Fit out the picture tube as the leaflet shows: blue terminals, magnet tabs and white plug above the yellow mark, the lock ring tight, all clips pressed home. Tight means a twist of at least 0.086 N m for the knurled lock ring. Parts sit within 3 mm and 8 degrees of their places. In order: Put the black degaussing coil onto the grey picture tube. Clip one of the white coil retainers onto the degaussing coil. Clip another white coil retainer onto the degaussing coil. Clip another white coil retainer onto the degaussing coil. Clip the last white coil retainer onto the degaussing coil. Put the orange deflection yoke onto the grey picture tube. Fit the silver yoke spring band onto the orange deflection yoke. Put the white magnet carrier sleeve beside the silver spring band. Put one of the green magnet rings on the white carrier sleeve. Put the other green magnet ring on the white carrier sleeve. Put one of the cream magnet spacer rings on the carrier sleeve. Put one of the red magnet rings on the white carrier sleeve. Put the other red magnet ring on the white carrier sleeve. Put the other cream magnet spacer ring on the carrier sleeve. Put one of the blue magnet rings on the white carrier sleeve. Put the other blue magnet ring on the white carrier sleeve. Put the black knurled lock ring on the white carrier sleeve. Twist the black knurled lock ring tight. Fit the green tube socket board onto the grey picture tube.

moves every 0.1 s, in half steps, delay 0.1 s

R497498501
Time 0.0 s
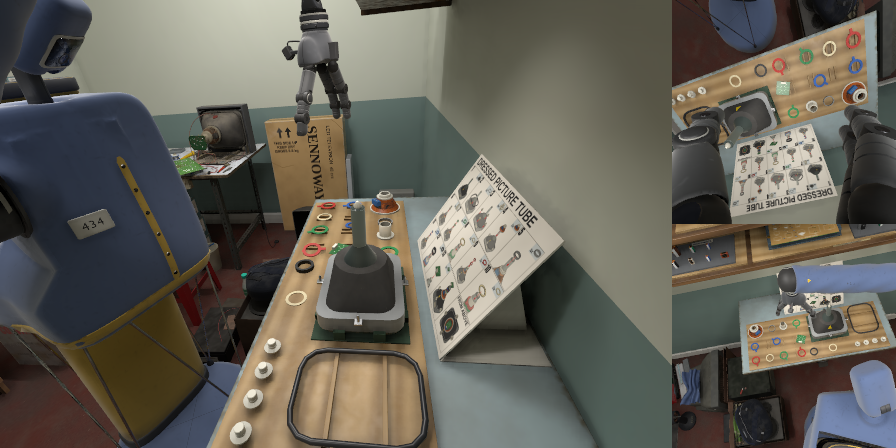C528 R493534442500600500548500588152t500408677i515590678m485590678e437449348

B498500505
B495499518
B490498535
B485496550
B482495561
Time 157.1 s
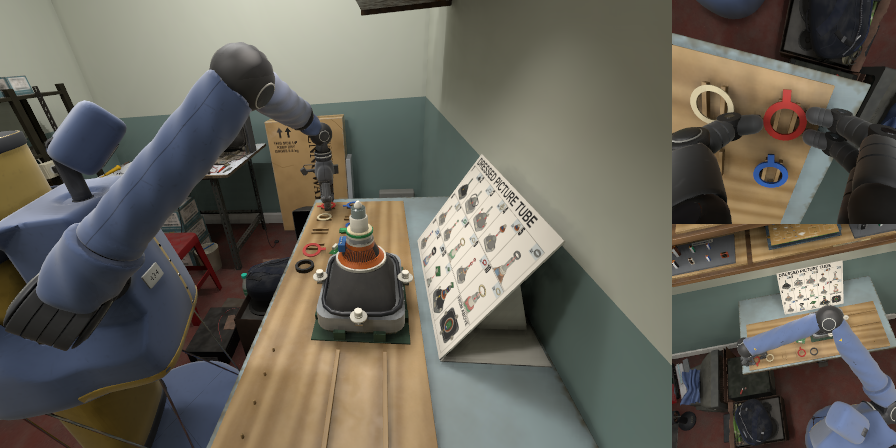C528 R486627519500600500495500600049t500463660i515535661m485535661e456507414

hold
R497496501t500504498i500496499m500496499
Rt500505498i500495499m500495499
Rm500496499
Rt500498500i500499499m500499499
Rt500501500i500497499m500497499
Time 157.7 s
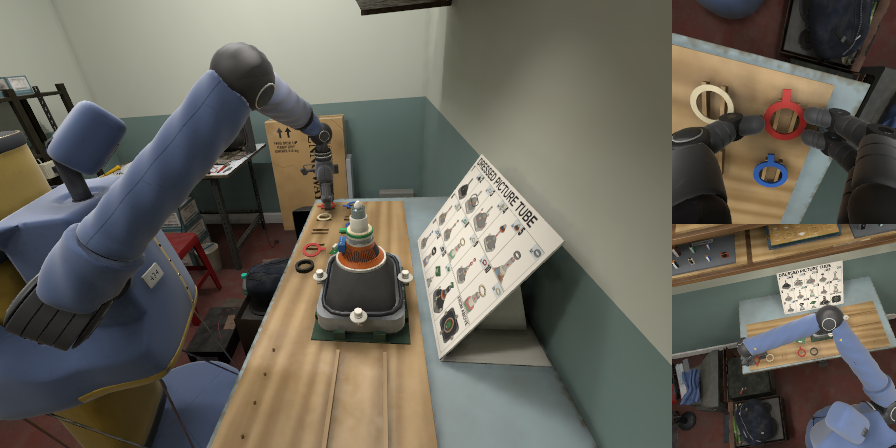C528 R485626520500600500495500600044t500466659i515532661m485533661e456507414

Rt500504498i500496498m500496498
Rt500506498i500495498m500495498
hold
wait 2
R497482501
R498462499m500496499
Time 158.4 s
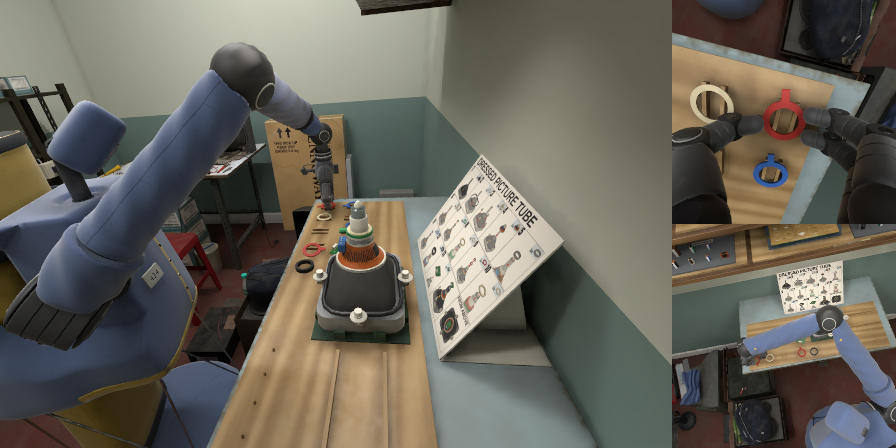C528 R486626520500600500495500600045t500465659i515532660m485532660e456507414

R499444491
R500436478
R501436455499502497500e480460459
R501442429500504496500e483456437
R504446406500504496500e488456415
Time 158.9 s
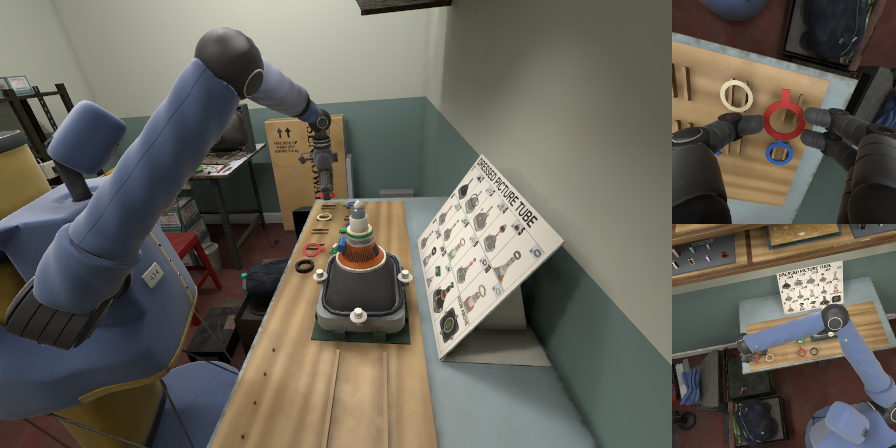C528 R486613515501600500496500600045t500465659i515532660m485532660e452500408

R507448395498504495500
R506448390498504495500
R504450389498504495500e482466402
R507452388498506495500e477466404
R506450390498506495500e472468406
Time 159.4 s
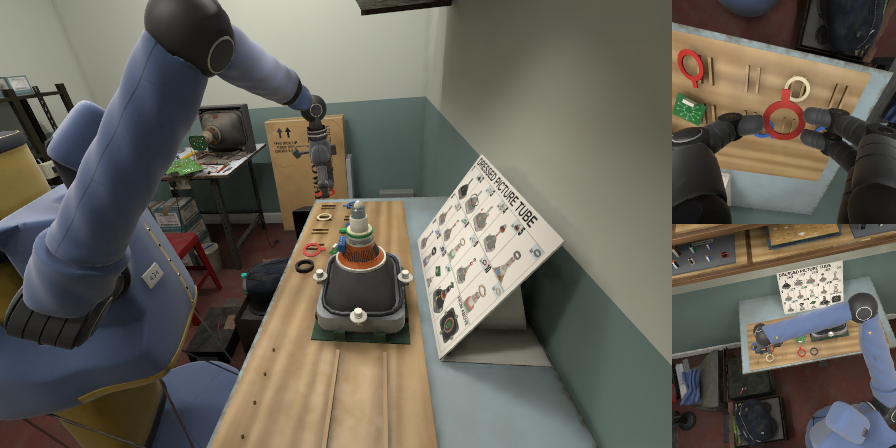C528 R488600488506600500499500600044t500465659i515532660m485532660e448489382

R506450392497504497500e469472407
R506452390497504497500e466474408
R506450390498504495500e462476409
R506450390498504495500e457480409
R504450391498506495500e456484413
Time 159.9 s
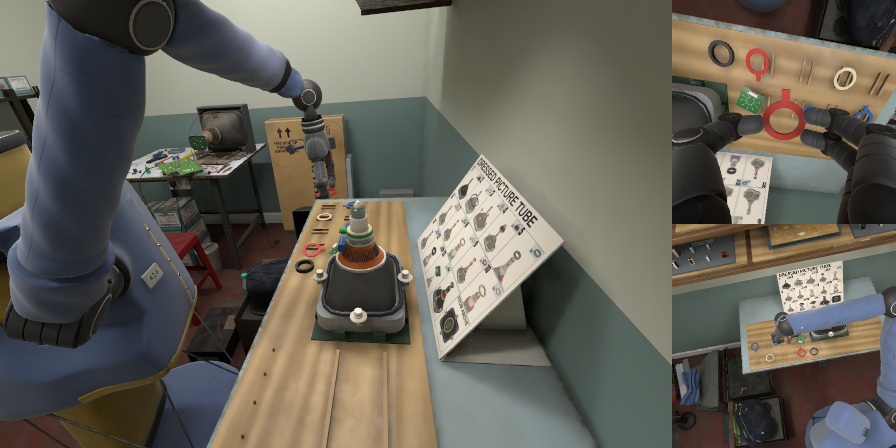C528 R490588458511599500503500600044t500465659i515532660m485532660e439481355

R506450392498506495500e453486416
R506450390496504494500e452488417
R506450390496504494500e448490420
R506450390498506495500e446492421
R506450392498506495500e445496423
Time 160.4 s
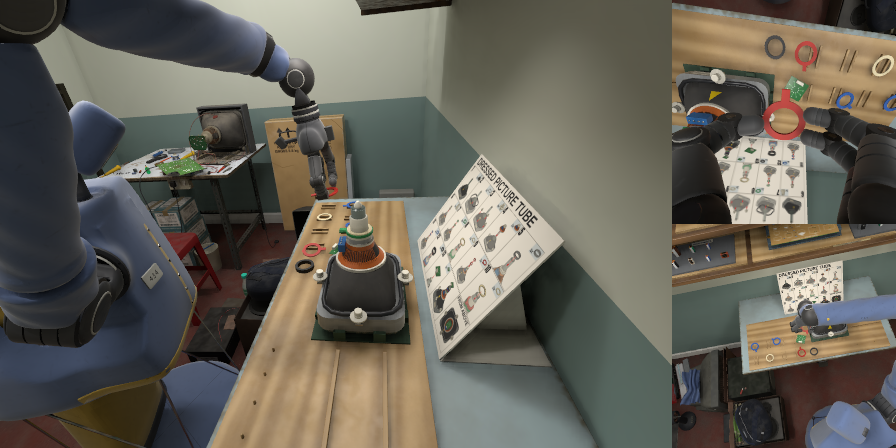C528 R492575429516599499507500600044t500465659i515532660m485532660e426478331

R509452394498504495500e449500429
R514454398498504495500e452502437
R527462407498504495500e466504451
R540470419497504497500e481506468
R552484441e501506487
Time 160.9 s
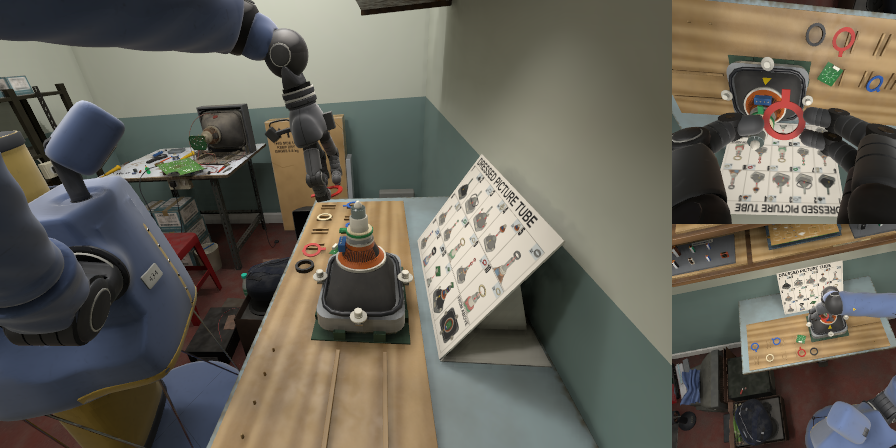C528 R496564401520598499511499599044t500465659i515532660m485532660e413479311

R558496459497502501500e516506502
R549508477499500508500
R531518489500500515500
R515526495500500522500
R507532499501500524500t500507497i500495499
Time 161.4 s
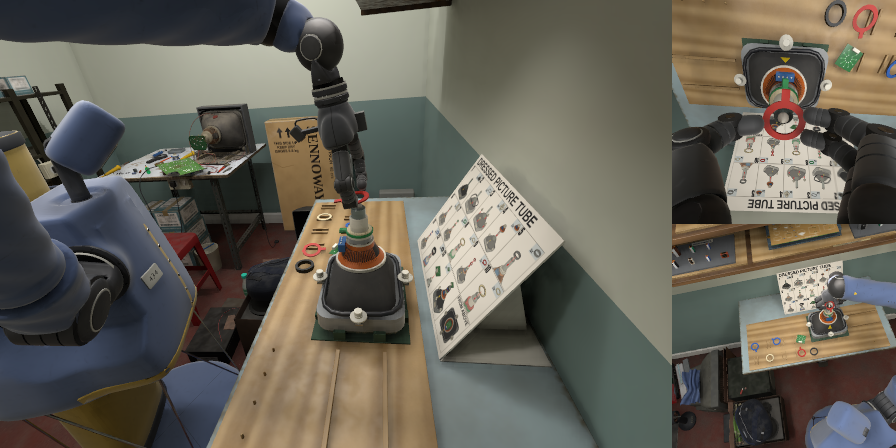C528 R508565391514599499512499599044t500465659i515532660m485532660e417480311

R501528503501500518500
R499520502501502509500
R497508501500500504500
R497502501
hold
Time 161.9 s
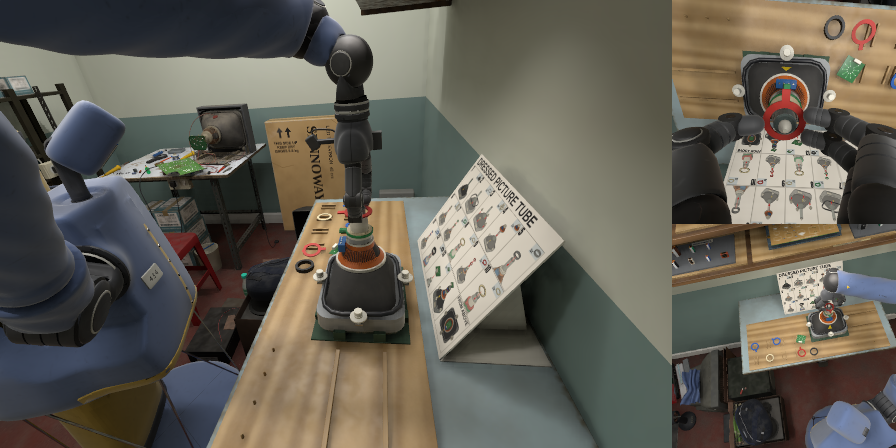C528 R509571390500600500512500599044t500465659i515532660m485532660e425483315

hold
hold
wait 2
R497502503
R497508503499502502500
R497514501
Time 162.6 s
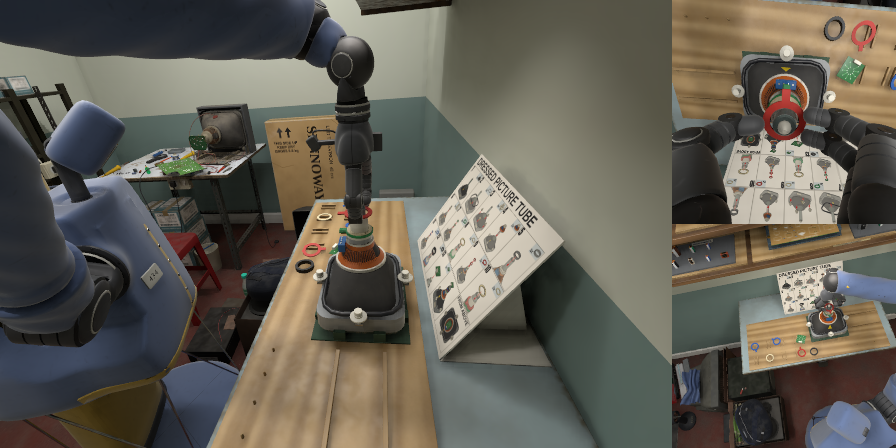C528 R508572390500600500512500599044t500465659i515532660m485532660e425483315

R499516502e508506497
R497520501
R497524503
R499524502
R499518502
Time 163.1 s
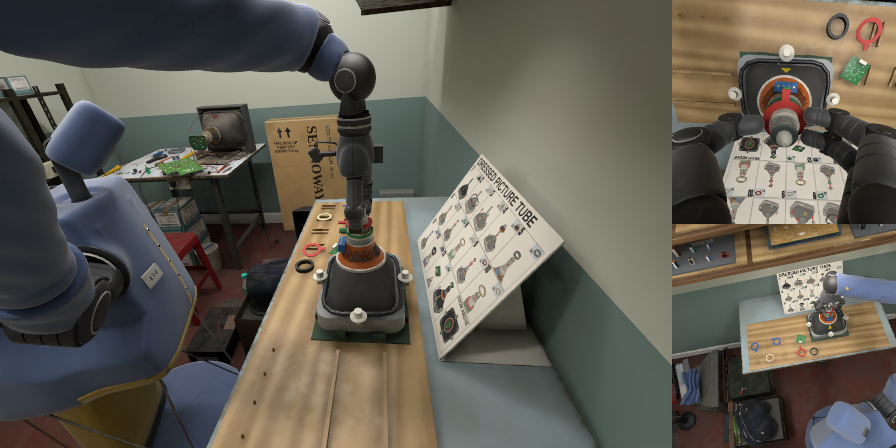C528 R509578390499600500513501599044t500465659i515532660m485532660e427485314

hold
hold
R497496501
hold
Rt500505498i500496499m500497500
Rt500502500i500499500m500499500
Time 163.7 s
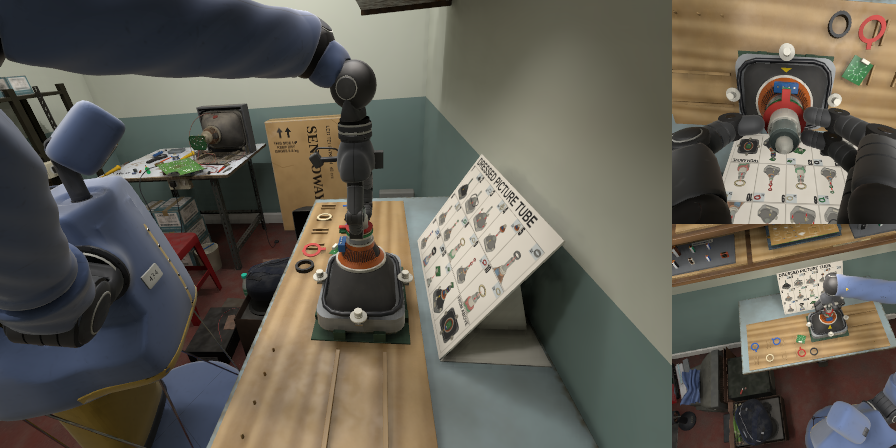C528 R509580390499600500513500599044t500465659i515532660m485532660e429486313

R497496503t500499501i500501500m500501500
R497494503t500498504i500502500m500502500
Rt500497504i500503500m500503500
Rt500499501i500504503m500504503
Rt500499499
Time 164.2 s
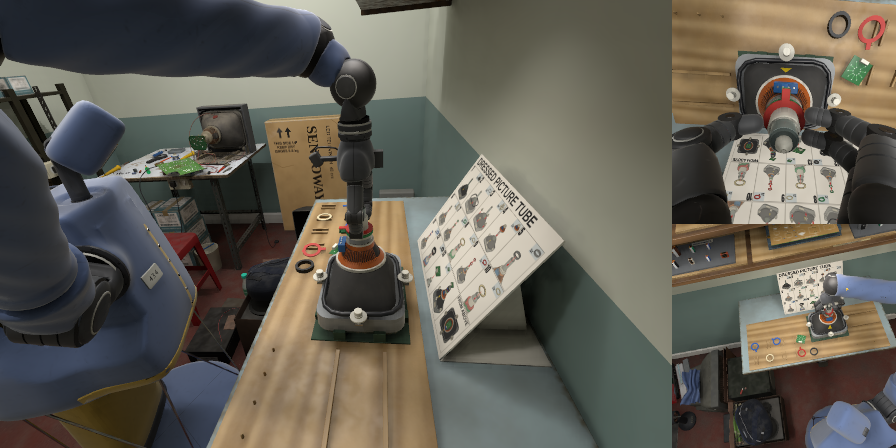C528 R509580391499600500513500599048t500463662i515534661m485534661e428486313

R497496501t500501497i500501500m500501500
R495486502
R490476502
R470476505
R450484510500498500500e476494486
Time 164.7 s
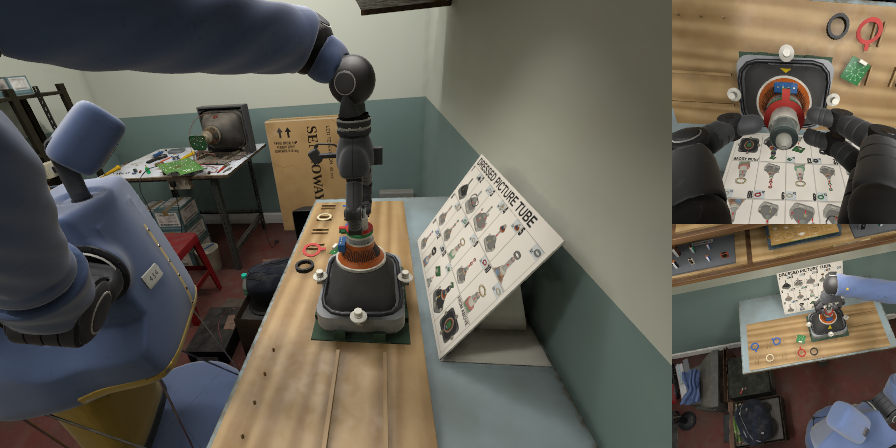C528 R508577391499600500513500599050t500464660i515536662m485536662e427485313

R437488522500486500500
R434486540503468499500
R442486567505442498500
R452490586507420499500e512502507
R457502593510408498500e529512508
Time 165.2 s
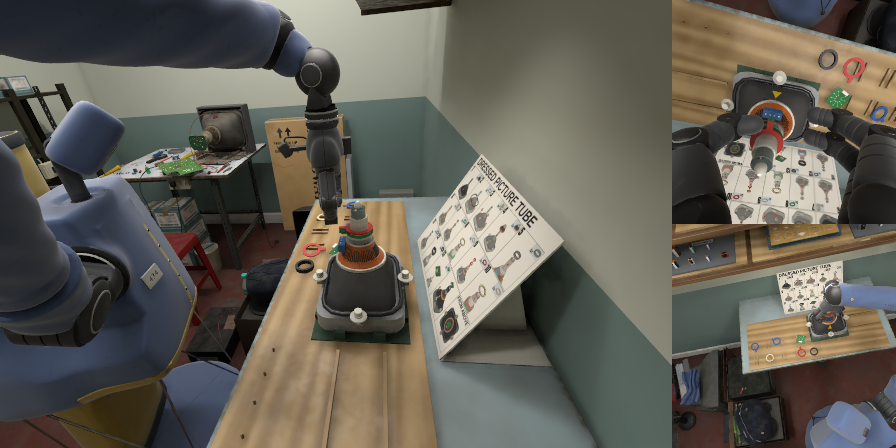C528 R494574399501600501490499599050t500464660i515536662m485536662e421483311

R463516591510406496500e548528498
R465532581509406493500e557538493
R470546574510406491500e552534495
R471560570510404491500e541526500
R470570568511404489500e538524503
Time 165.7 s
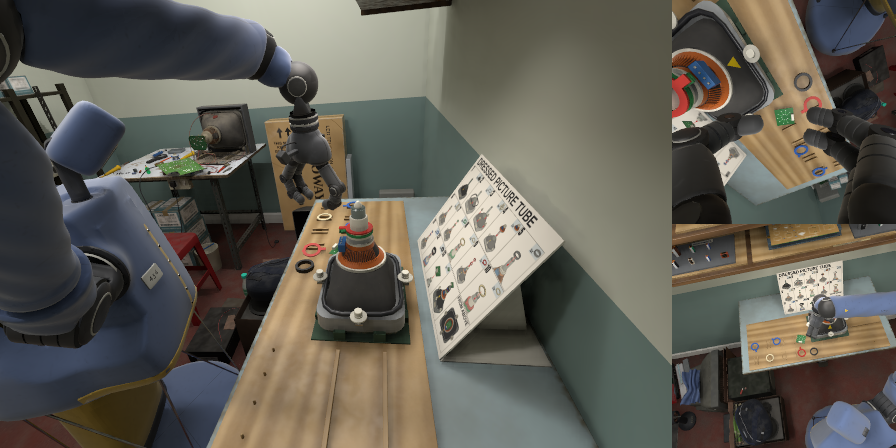C528 R485580421502600508419496558050t500464660i515536662m485536662e431487314

R471580564510406487500e541526506
R474586558510408487500e544528509
R475590555508414486500e546528515
R479588550508422486500e547528517
R483584541507438488500e545528516
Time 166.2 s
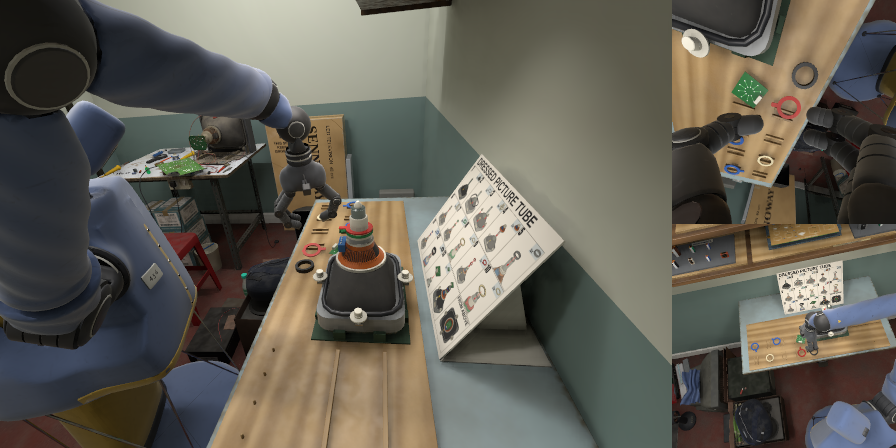C528 R478601437502599516402505479050t500464660i515536662m485536662e441492319

R488576530506456490500e542528513
R491560516505474493500e534526506
R497538507e523520501
R497518503e514514497
Re506508496
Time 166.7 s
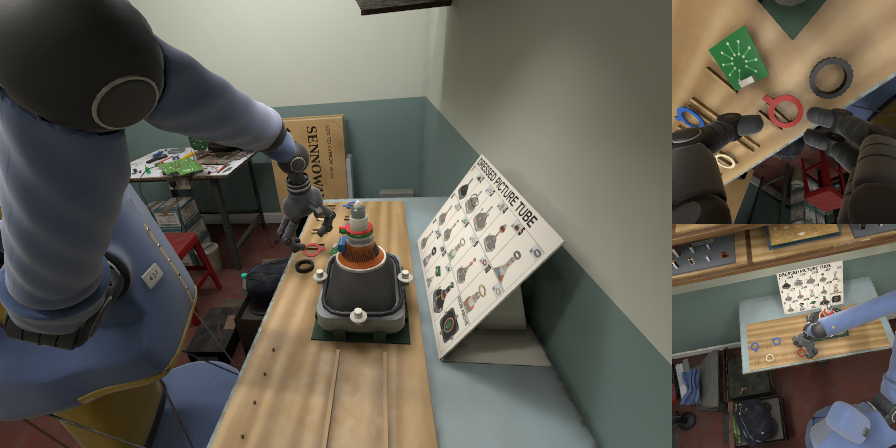C528 R475619444503598520417514446050t500464660i515536662m485536662e450497324

hold
R499498502500498500500
hold
R499498502500500500500
R497498501
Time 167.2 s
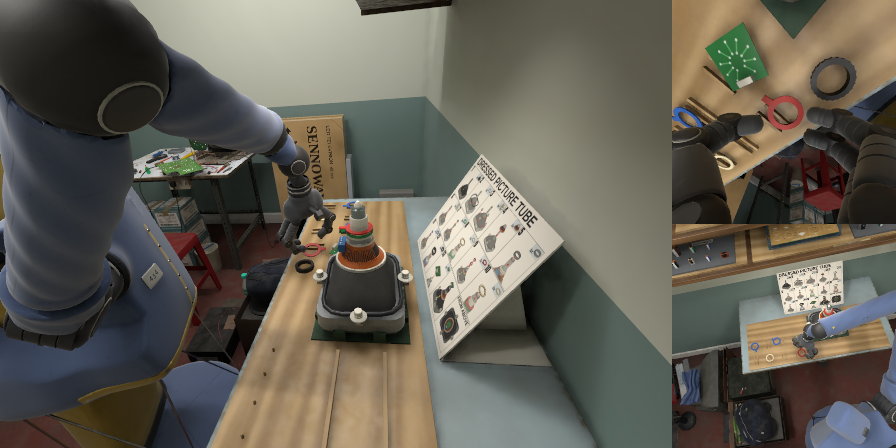C528 R475620444503598521417514446050t500464660i515536662m485536662e450497324

hold
R497500501
R498508506
R499520508
R498528510500502500500
R499528508
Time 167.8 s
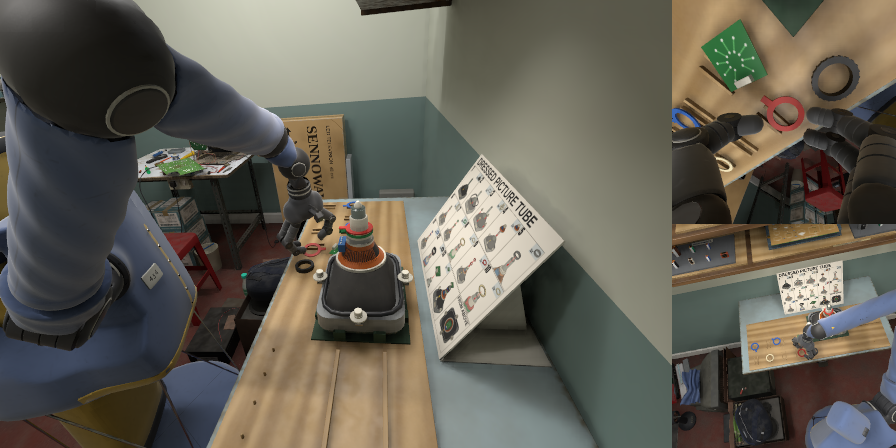C528 R475622445503598521417514446050t500464660i515536662m485536662e452498325

R500522506e514508508
R498512504
R497504503
hold
R499502502
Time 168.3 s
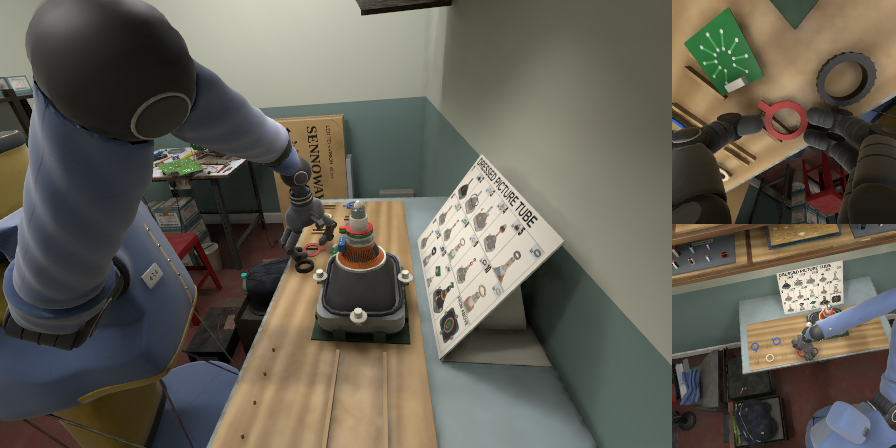C528 R475627446503598521416514447049t500464660i515535660m485536662e454500327

hold
Rt500504499i500496500m500495499
Ri500495500
R499502502t500504499i500495500m500495499
Rt500498500i500499500m500499499
Rt500500499i500498500m500497499
Rt500503499i500496499m500495498
Rt500506499i500495499m500495498
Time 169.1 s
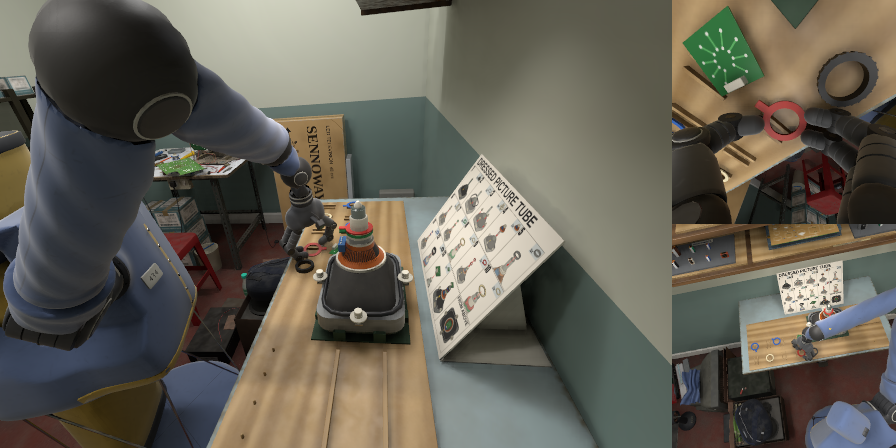C528 R475627446503598521416514447045t500465659i515533660m485532660e455500327

hold
Rt500506498
R498498499
R499484497500502500500
R499468491499510502500
R503448477498536506500
R510438465499562508500e467486465
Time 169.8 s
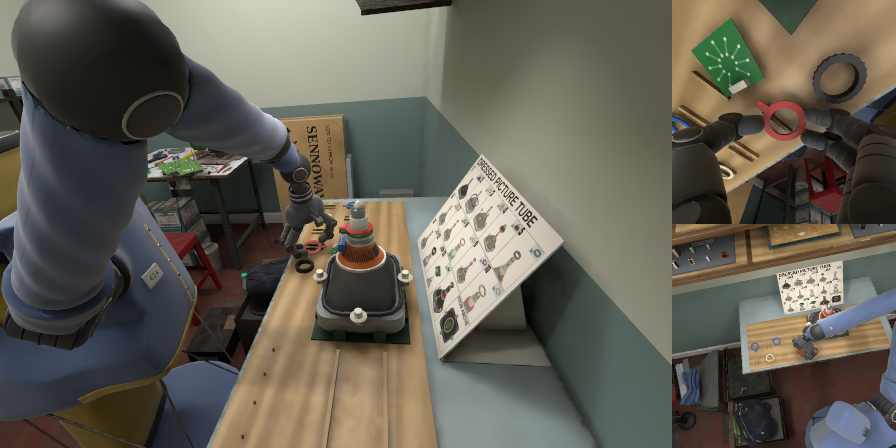C528 R476623444503598520413513452044t500465659i515532660m485532660e453499326

R513436458498580510500e463484463
R516438457497588512500e468488467
R515440459497590512500e471490471
R516440457498592510500e469488474
R516438457499592508500e469488476
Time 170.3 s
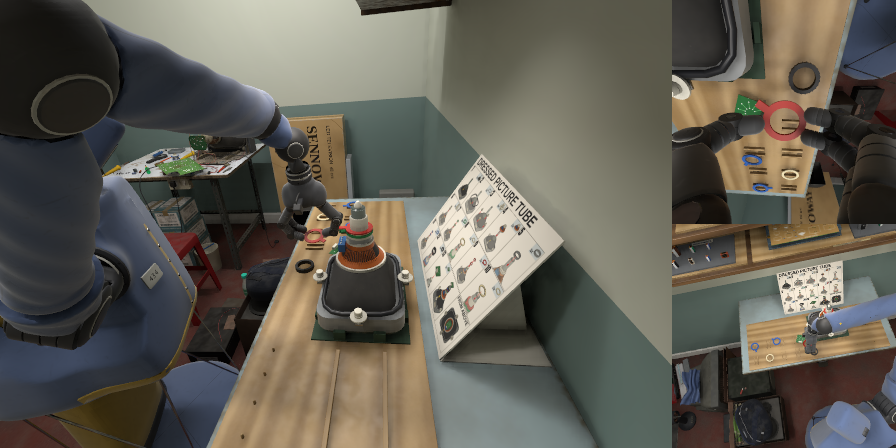C528 R480607433507598516403503525044t500465659i515532660m485532660e444496316

R516438457500592506500e470488479
R516440457500592506500e473490482
R516438457500592504500e473488482
R516438457501590503500e474488485
R515438459502590501500e473488487
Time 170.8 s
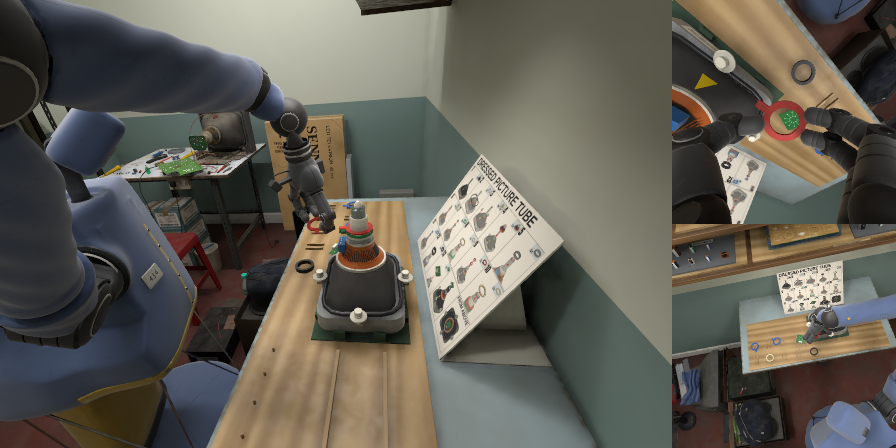C528 R485592420512599510454497589044t500465659i515532660m485532660e436493309

R515440459504592502500e472488489
R516438457504592500500e473488491
R516438457504592500500e475488492
R516438457507590499500e475488492
R521438455508590497500e474486494
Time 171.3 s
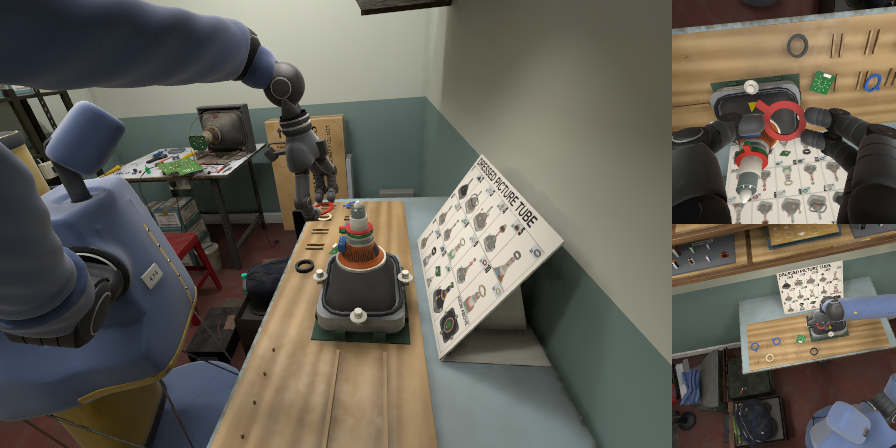C528 R489576408516599504535491593044t500465659i515532660m485532660e428490306

R524440452509588495500e455472505
R535448452507580494500e457472510
R546456452506566496500e477486508
R557476456503538497500
R559494466500514500500
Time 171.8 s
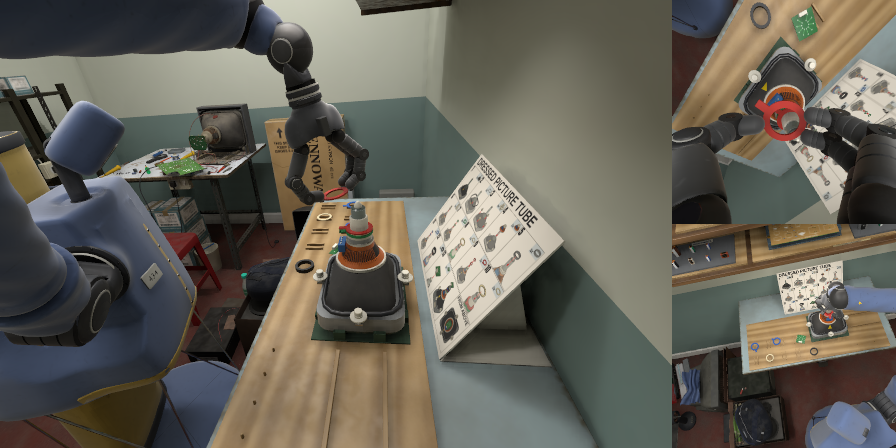C528 R499563395520598499586483548044t500465659i515532660m485532660e419485305

R546508478499502508500e514496519
R528518490500500515500e507486531
R512526498501500520500e518494531
R506532500502500522500e533508524
R503530499501500518500
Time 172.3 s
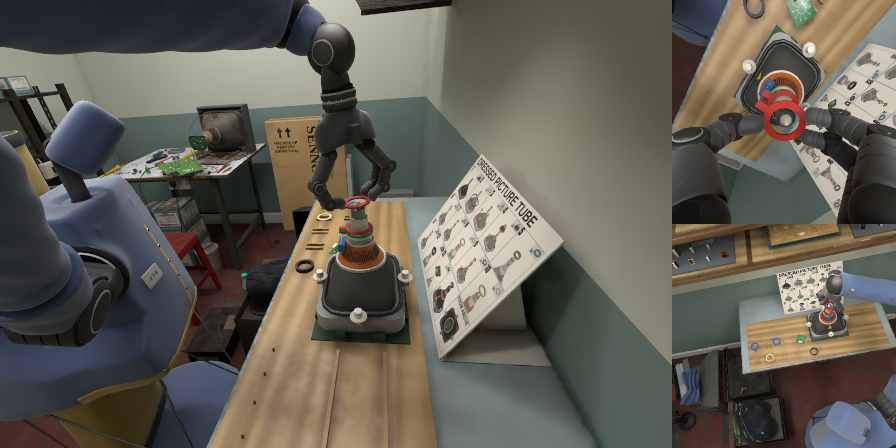C528 R508567391507600499589494545044t500465659i515532660m485532660e423484311

R500520500502500512500
hold
R497500503
hold
hold
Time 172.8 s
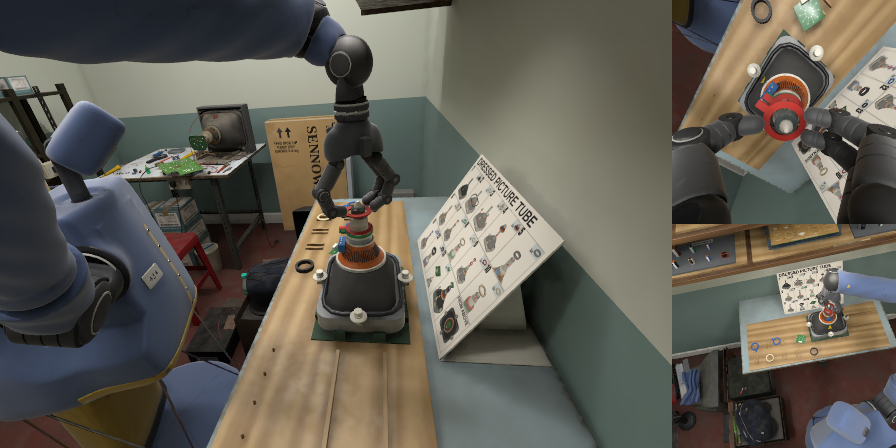C528 R508572390500600500589500545044t500465659i515532660m485532660e427485313

hold
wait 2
R499502502502498501500
R501510503506498502500
R500514500
R498514499
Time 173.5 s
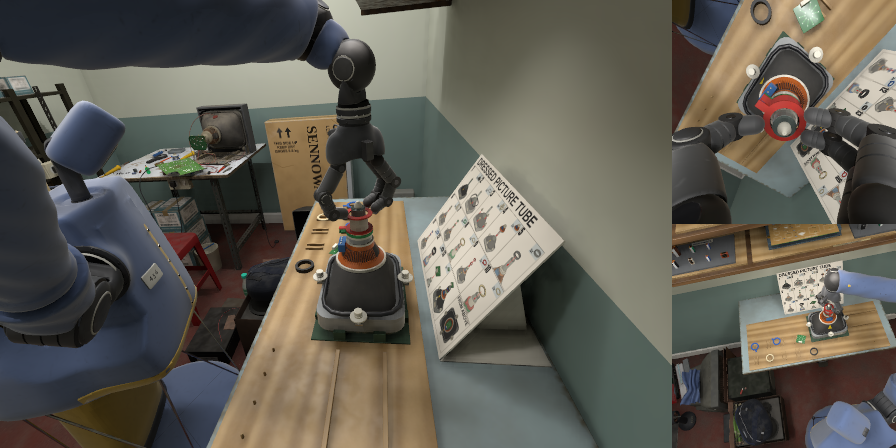C528 R509573390499600502589500546044t500465659i515532660m485532660e428487311

R497516503
R497524503
R499524502
R500518500
R497506501t500506497m500496499
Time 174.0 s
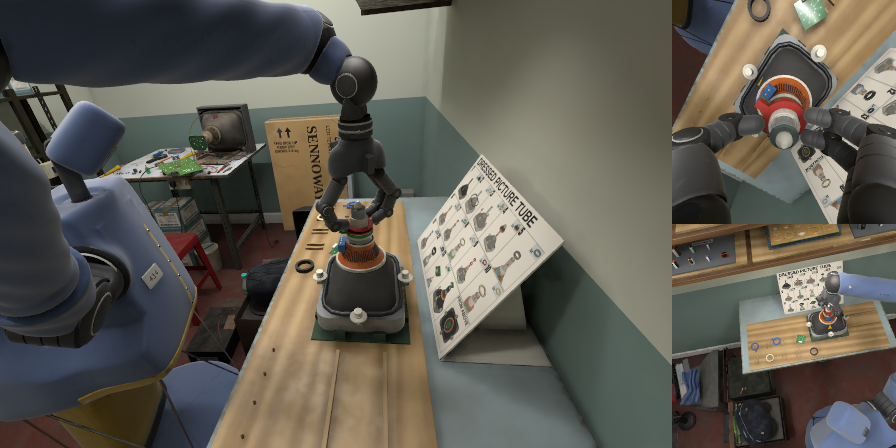C528 R509579390499600503589500546044t500465659i515532660m485532660e431490308

hold
R497498501
hold
Rt500505498i500496499m500497500
R497496501t500502500i500499500m500499500
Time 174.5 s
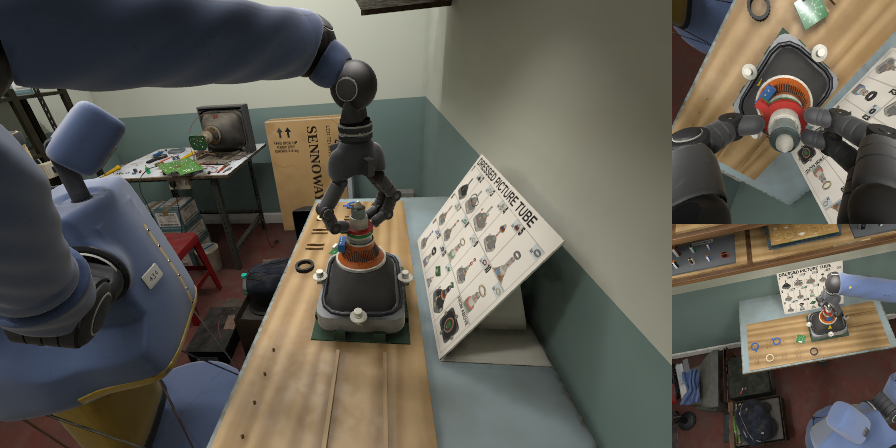C528 R509580390499600503589500546044t500465659i515532660m485532660e432491308

R499494502t500499501i500501500m500501500
Rt500498504i500502500m500502500
Rt500497504i500503501m500503500
Rt500498502i500504503m500504503
Rt500500499
R497496503t500501497i500500499m500501500
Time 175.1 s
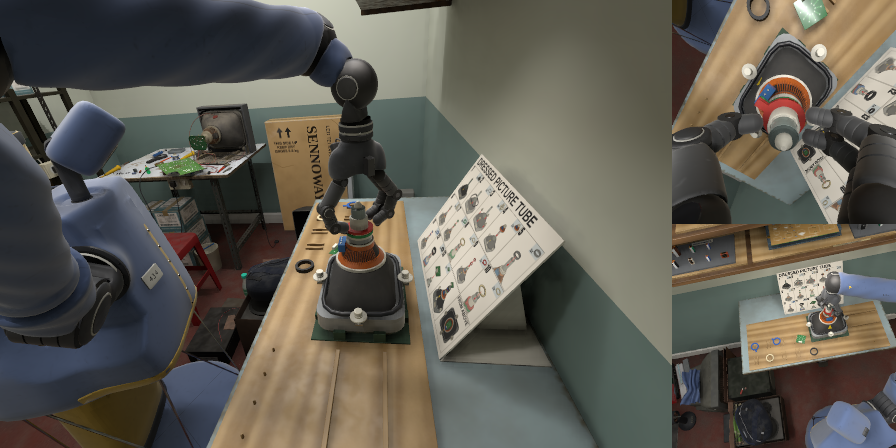C528 R509580390499600503589500546051t500463663i515536662m485536662e432490308

R497484503i500499499e495492507
R495474507i500499499e491486511
R488474519e494488515
R481484535
R472492558500498500500
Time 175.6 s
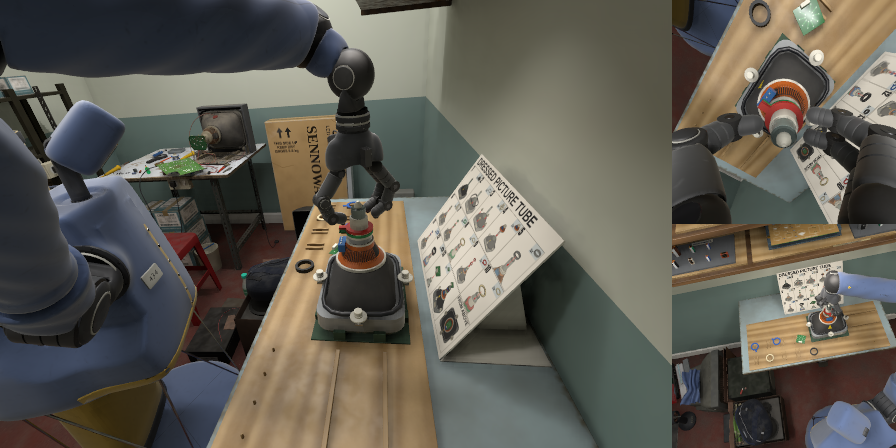C528 R507576393499600503589500546049t500464660i515536662m485536662e430488310

R466498577500494500500e514494534
R466512594500484500500e522494546
R468524604500476500500e533498552
R473534608500472500500e539504557
R475538609501472498500e542506561
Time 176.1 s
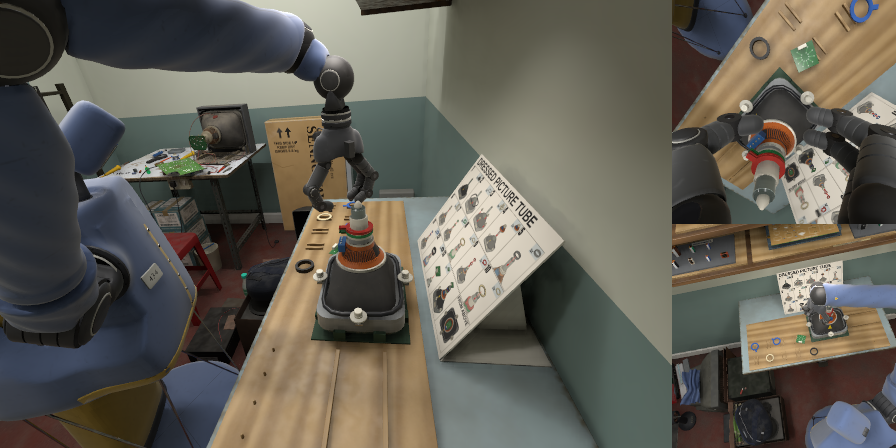C528 R500579415499600501582500557049t500464660i515536662m485536662e434486321

R475538609501470498500e541508564
R473536608503470499500e539508568
R472538610502470501500e538510572
R474538610503470499500e535510577
R475538609501470498500e534512581
